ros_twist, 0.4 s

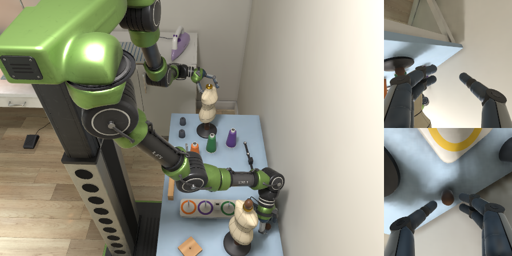R 580 -164 817, 27 -6 -96, 53 84 10, 41, tips 0 -30 145, 12 29 147, -12 29 147. L 359 572 903, 73 -48 -49, 68 58 46, 43, tips 0 31 145, 12 -29 146, -12 -29 147. Base. Camera 281 -705 1977, -2 68 -74, 100 3 0

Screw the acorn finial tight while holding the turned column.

right_twist: {linear: {x: -0.001, y: -0.002, z: -0.017}, angular: {x: 0.00, y: 0.00, z: 0.00}}
right_gripper: {position: 0.041}
right_thumb: {thumb_x: 0.000, thumb_y: 0.000, thumb_z: 0.000}
right_index: {index_x: 0.000, index_y: 0.000, index_z: 0.000}
right_middle: {middle_x: 0.000, middle_y: 0.000, middle_z: 0.000}
left_twist: {linear: {x: 0.000, y: 0.000, z: 0.000}, angular: {x: 0.00, y: 0.00, z: 0.00}}
left_gripper: {position: 0.042}
left_thumb: {thumb_x: 0.000, thumb_y: 0.000, thumb_z: 0.000}
left_index: {index_x: 0.000, index_y: 0.000, index_z: 0.000}
left_middle: {middle_x: 0.000, middle_y: 0.000, middle_z: 0.000}
cmd_vel: {linear: {x: 0.000, y: 0.000}, angular: {z: 0.000}}
